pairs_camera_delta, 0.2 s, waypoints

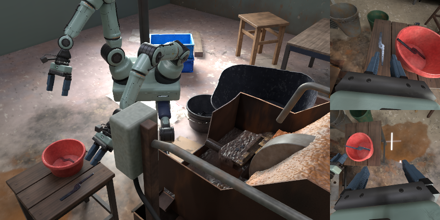R -499 -89 1369, -22 97 13, -84 -25 48, 94. L -312 212 1250, -56 82 -12, -69 -38 61, 33. Camera 1007, 0 -82 -58

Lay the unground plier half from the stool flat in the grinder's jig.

R: position x=+0 y=+0 z=+0 | L: position x=-5 y=+20 z=+5 rotation rx=+0.7 ry=-3.6 rz=-0.1
